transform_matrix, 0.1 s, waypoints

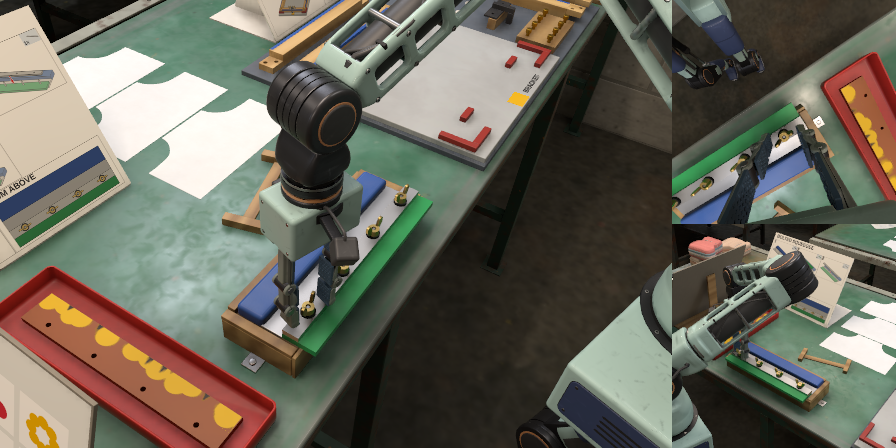R 377 257 913, 0 0 -100, 1 100 0, 44. Base. Camera 12 571 1520, 51 -49 -70, -65 -75 5
matrix: -1.000 0.013 -0.004 0.377 0.013 1.000 -0.002 0.257 0.004 -0.002 -1.000 0.913; gripper: 0.044
base: 0.000 0.000 0.000

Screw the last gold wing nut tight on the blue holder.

matrix: -0.882 -0.471 -0.006 0.377 -0.471 0.882 0.001 0.257 0.005 0.003 -1.000 0.912
